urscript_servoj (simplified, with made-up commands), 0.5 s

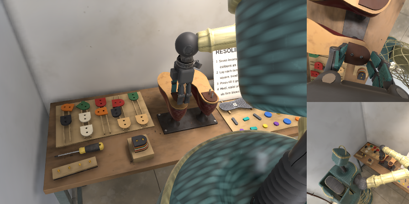R joints 123 53 58 124 -76 -76 -17, 601 -212 214, 0 -1 -100, -99 15 0, 65. Torso joints 638. Base. Camera 2 204 822, 66 -32 -67, -41 -91 3
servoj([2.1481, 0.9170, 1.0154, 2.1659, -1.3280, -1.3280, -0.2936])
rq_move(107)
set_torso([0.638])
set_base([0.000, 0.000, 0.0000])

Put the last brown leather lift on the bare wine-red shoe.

servoj([2.1159, 0.9192, 1.0137, 2.1694, -1.3601, -1.3127, -0.2846])
rq_move(120)
set_torso([0.640])
set_base([0.000, 0.000, 0.0002])
